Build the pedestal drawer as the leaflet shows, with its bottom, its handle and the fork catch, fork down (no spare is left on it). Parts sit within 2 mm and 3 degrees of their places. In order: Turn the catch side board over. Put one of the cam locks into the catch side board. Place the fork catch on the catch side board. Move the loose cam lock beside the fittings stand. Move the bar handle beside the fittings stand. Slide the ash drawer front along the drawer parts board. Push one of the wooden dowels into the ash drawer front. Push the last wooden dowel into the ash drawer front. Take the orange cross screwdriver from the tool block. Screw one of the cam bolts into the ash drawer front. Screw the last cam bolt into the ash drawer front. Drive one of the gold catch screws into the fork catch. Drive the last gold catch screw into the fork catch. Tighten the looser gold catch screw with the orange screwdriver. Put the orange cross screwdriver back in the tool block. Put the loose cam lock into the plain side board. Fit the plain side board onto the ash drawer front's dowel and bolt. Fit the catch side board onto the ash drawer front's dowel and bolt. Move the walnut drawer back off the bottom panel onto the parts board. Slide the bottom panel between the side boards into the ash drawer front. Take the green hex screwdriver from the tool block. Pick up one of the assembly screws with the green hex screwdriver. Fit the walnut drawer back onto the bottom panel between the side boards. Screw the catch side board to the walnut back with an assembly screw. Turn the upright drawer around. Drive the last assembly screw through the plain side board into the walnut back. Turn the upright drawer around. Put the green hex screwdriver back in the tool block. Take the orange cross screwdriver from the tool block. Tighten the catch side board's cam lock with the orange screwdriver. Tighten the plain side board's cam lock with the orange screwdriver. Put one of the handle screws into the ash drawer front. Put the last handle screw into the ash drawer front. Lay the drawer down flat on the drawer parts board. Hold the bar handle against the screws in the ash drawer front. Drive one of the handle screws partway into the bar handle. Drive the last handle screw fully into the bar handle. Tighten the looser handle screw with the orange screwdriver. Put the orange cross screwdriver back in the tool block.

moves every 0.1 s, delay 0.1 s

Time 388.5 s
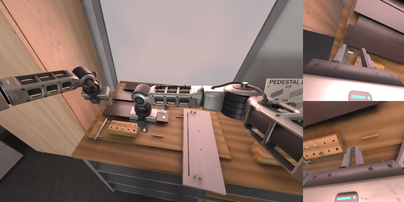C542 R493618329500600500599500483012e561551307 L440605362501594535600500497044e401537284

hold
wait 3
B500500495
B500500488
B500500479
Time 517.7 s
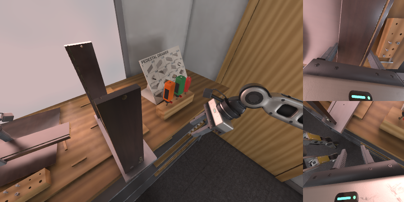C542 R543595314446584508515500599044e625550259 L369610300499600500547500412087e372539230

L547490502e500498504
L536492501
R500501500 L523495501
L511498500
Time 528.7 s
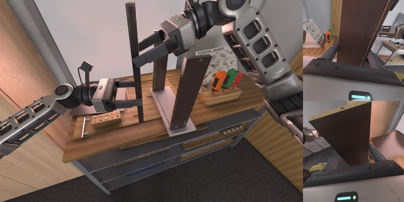C542 R491526322411544492491500600087e589550300 L494555322600500510510500400087e394569262

hold
hold
hold
L496500499
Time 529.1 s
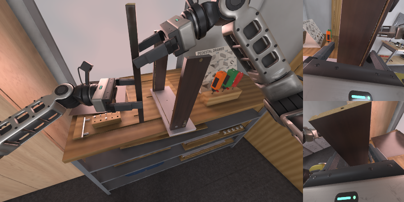C542 R492527322411544492491501600087e589549300 L494555322600500510510500400110e394569262

L489500499
L477500498
L466500497
L465500496
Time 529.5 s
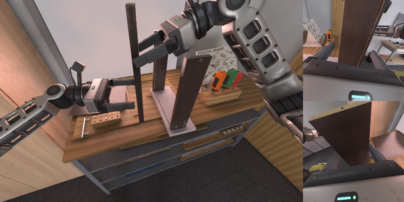C542 R491526322411544492491500600087e588549300 L487554321599500510510500401110e392568259

L473500497
L485500498
L494500499
hold
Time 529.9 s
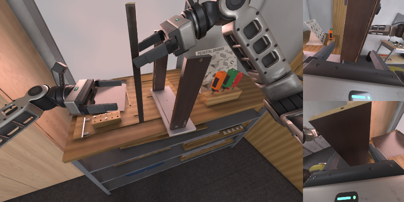C542 R491526322411544492491500600087e588549300 L476555320600500510510500400110e387567253

hold
hold
L500493501
L499483503e497490506
L499470504
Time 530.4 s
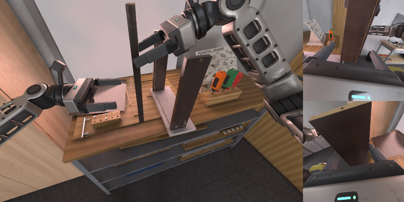C542 R491526322411544492491500600087e589549300 L476551321600500510510500400110e387565254

L498459506
L497453507
R499500500501500500500 L497451507e500478517
R495504500503499499500 L498450507e500476517
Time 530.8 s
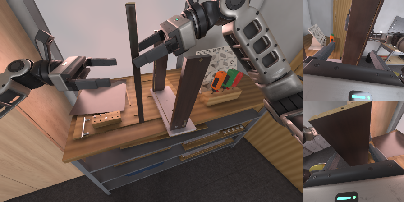C542 R491527322411544492491500600087e588549300 L475532324600500510510500400110e386557260

R489509500505499498500 L498450507
R481518502509498496500 L497452507
R473525502513497494500 L497455506
R470528502514497493500 L498467504
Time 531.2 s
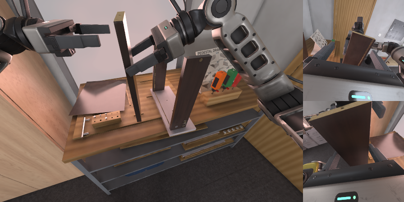C542 R483534323414551496487487598087e583550303 L474510327600501510510500400110e388548268

R470528502514496492500 L499479503
R470528503514495491500 L500490502
R471527502515494491500 L500497500
R472526502514494491500 Le498498498
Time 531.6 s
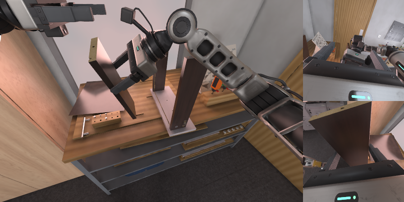C542 R471545323421561501479471593087e576550305 L474505328600501510510500400110e389545271

R473525502513494491500
R474524502513493491500
R475524502513493491500
R479524503513493491500
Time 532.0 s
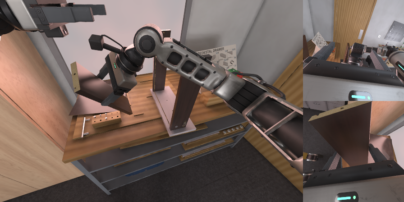C542 R458559325431572508462455581087e561548308 L474505327600500510510500400110e389544270

R484523505512493490500
R494523508511492490500
R503524512511491490500e496495501
R511525515512491490500e502496501
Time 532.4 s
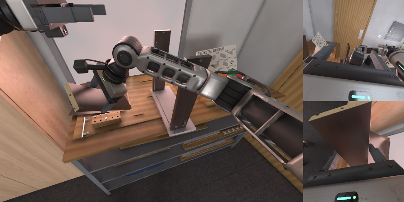C542 R454568327440579512448449569087e555547308 L474505327600500510510500400110e389544270

R515525517512491489500
R516525517510491489500
R515524516510491489500
R515524516510490489500
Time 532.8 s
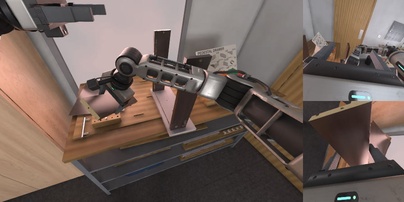C542 R460580335451585518431449551087e556546309 L474505327600500510510500400110e389544270

R515523516510490489500
R515523516510490489500
R514522516510490488500
R514522515509490488500
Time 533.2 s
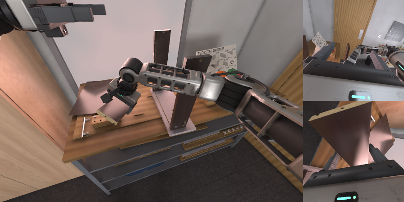C542 R467591342463590524416456532087e556546309 L474505327600500510510500400110e389544270

R513521515509489488500
R513521515509489489500
R514521515509489489500
R514521515508490488500
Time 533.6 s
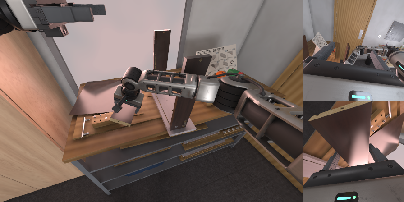C542 R472600349474592531406469512087e555547308 L474505327600500510510500400110e389544270

R513520515508490488500
R513520515508489488500
R513521514507489488500
R512523513507490489500
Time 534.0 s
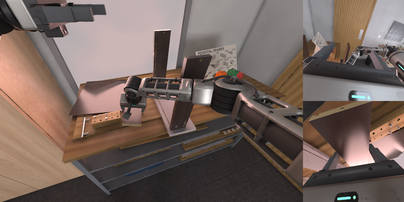C542 R478610355486592537401487493087e553548308 L474505327600500510510500400110e389544270

R510525512506491491500
R507528508505494494500
R504528504503497497500
R501523501e493508497
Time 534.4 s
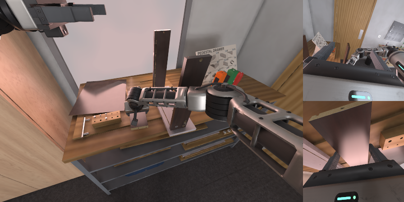C542 R482622360492590543402500481087e550552307 L474505327600500510510500400110e389544270

R500514500
R500507500
R500504500
hold
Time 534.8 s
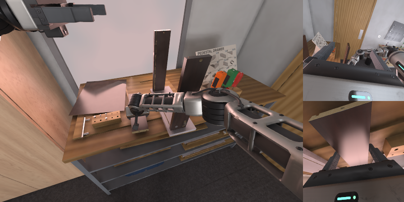C542 R482628360492590543402501480087e548555306 L474505327600500510510500400110e389544270

R501502499500500499518
hold
hold
hold
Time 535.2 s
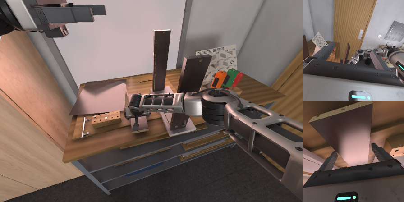C542 R482629360492590543402501480105e548555306 L474505327600500510510500400110e389545270

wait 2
R500495500 L498503501501499502500
R500488500 L496506502503497505500
R500479501 L492511504506494508500
R500474500 L489515505508492510500
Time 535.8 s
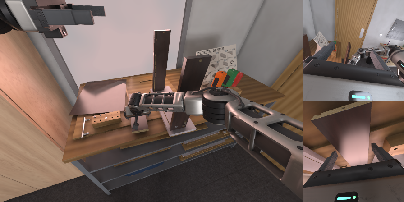C542 R482625360492590543402501480105e549552307 L473507328599505513513504401110e387543268

R500477500 L488518506508491512500
R500484500 L488518506508491513500
R500492500 L487518506509491513500
L486518507509491513500
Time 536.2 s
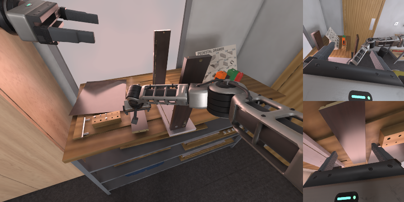C542 R482617360492590543402501480105e551549308 L468513330595518526523518404110e384542264

L486518507508491513500
L487517506508491513500e492491487
L487517505508493514500e493492488
L486518505508494515500e494493489
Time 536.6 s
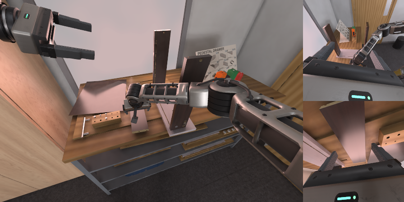C542 R482616360492590543402501480105e551549308 L462521333585532542530535412110e380539258

L486518506508495516500
L486518505507495516500
L486517505507495516500
L486517505508496516500
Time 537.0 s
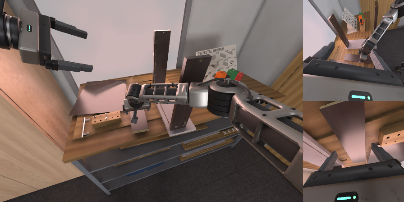C542 R482616360492590543402501480105e550549308 L456529336572545553527552419110e378537254

L485516505508496516500
L485517505507495516500
L486516505506496517500
L486516505506497517500
